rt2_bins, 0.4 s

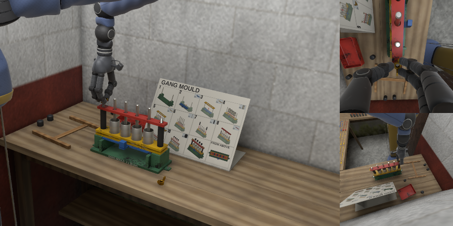R 623 -104 230, -3 0 -100, -100 -6 3, 8, tips 0 -17 176, 15 15 178, -15 14 178. Base. Camera -565 -1238 860, 76 52 -39, 58 -81 6

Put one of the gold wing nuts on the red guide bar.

0 128 128 119 128 128 128 255 128 128 128 128 128 128 128 128 128 128 128 128
